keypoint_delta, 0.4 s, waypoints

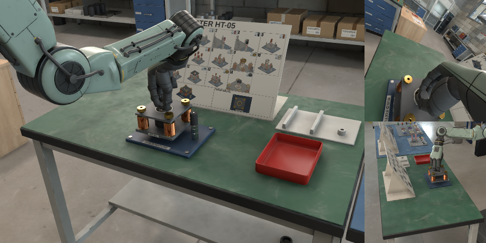R -78 454 966, 0 100 -1, -45 1 90, 20, tips 19 37 148, 31 75 150, 8 77 150, -13 48 74. Base. Camera 565, -2 47 88, 100 5 0

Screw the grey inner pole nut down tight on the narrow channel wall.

R498500499481500513521499491t502516496i498491498m500490497r500501496 B500500500
